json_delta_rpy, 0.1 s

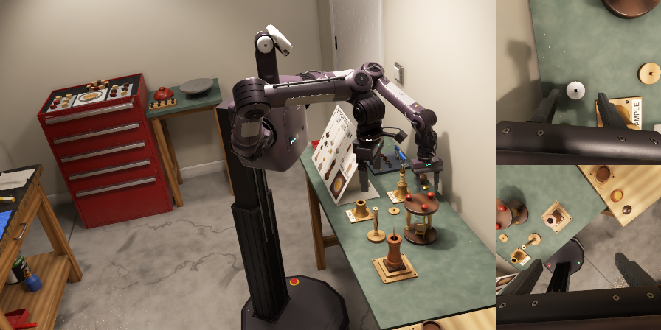R 475 -227 453, 0 0 -100, 0 -100 0, 110. L 534 303 70, 9 -19 -98, -89 -45 0, 58. Base. Camera 831 -1342 1222, -49 71 -51, 86 48 -16

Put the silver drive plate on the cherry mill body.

{"left": {"position": {"x": 0.5, "y": 0.3, "z": -6.9}}}
